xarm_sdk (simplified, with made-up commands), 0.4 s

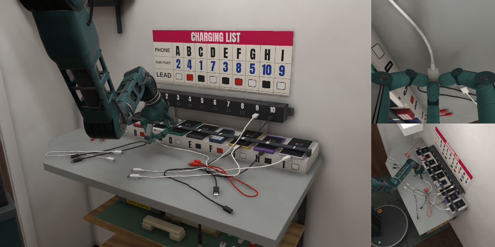R 447 320 52, -1 27 -96, -94 32 11, 7, tips 0 -16 137, 16 9 137, 0 0 130. Base. Camera -127 -645 491, 57 76 -33, 79 -61 -3
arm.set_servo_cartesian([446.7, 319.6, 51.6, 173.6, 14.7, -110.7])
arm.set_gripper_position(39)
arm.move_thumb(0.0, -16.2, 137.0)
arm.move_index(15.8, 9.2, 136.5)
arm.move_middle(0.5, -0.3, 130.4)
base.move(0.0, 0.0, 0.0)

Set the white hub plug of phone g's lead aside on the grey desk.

arm.set_servo_cartesian([437.6, 323.4, 14.4, 173.8, 10.6, -99.2])
arm.set_gripper_position(0)
arm.move_thumb(0.0, -7.7, 131.5)
arm.move_index(2.9, 5.7, 128.6)
arm.move_middle(2.4, -1.2, 128.9)
